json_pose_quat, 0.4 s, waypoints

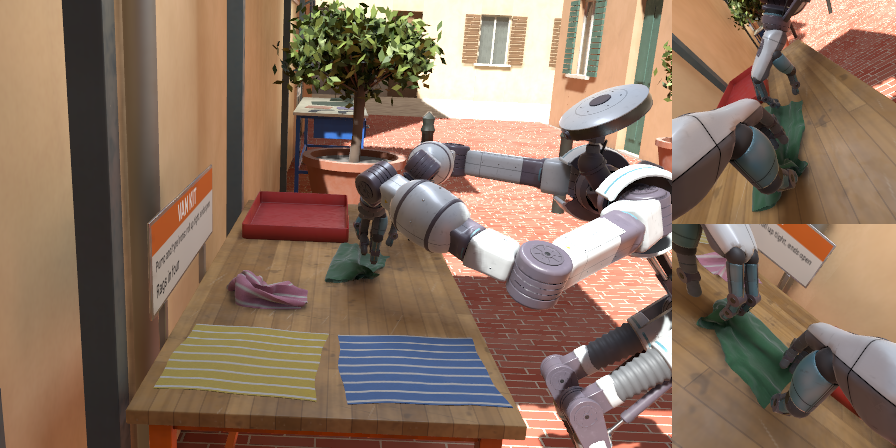R 765 -38 904, 5 1 -100, 99 16 5, 49, tips 21 23 153, 30 92 155, 6 93 154. L 790 157 923, 1 -3 -100, -13 99 -3, 49, tips 21 -23 153, 30 -93 155, 6 -93 155. Base. Camera 881 1900 1459, 0 -97 -26, -100 -2 4
{"right": {"position": [0.765, -0.038, 0.904], "rotation": [0.016, 0.648, 0.761, 0.018], "gripper": 0.049, "thumb": [0.021, 0.023, 0.153], "index": [0.030, 0.092, 0.155], "middle": [0.006, 0.093, 0.154]}, "left": {"position": [0.790, 0.157, 0.923], "rotation": [0.003, -0.066, 0.998, -0.016], "gripper": 0.049, "thumb": [0.021, -0.023, 0.153], "index": [0.030, -0.093, 0.155], "middle": [0.006, -0.093, 0.155]}, "base": [0.000, 0.000, 0.000]}

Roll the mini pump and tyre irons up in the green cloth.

{"right": {"position": [0.765, -0.039, 0.900], "rotation": [0.019, 0.720, 0.694, 0.017], "gripper": 0.048, "thumb": [0.021, 0.024, 0.153], "index": [0.030, 0.093, 0.155]}, "left": {"position": [0.788, 0.158, 0.918], "rotation": [0.002, -0.027, 1.000, -0.015], "gripper": 0.050, "thumb": [0.022, -0.024, 0.154], "middle": [0.006, -0.093, 0.154]}}
